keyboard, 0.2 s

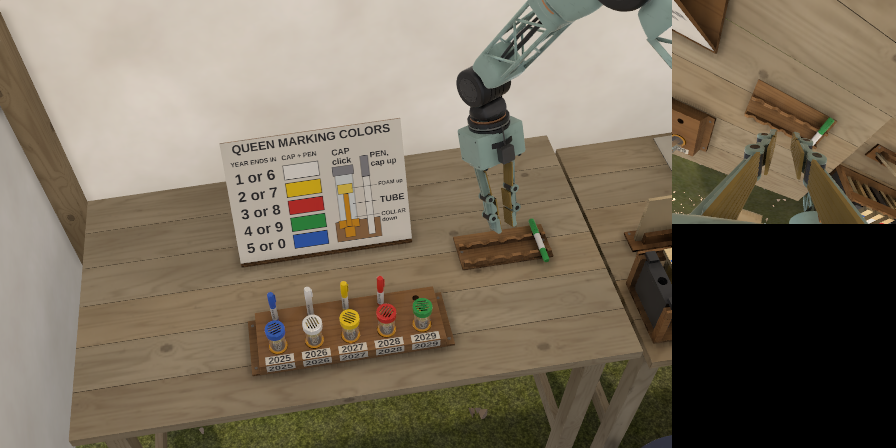R 299 1430 1176, 16 93 -33, 88 1 48, 29. Base. Camera 1540, -5 77 64, 100 6 0

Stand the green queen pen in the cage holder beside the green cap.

> d20 f6 w14 k6 e5 l3
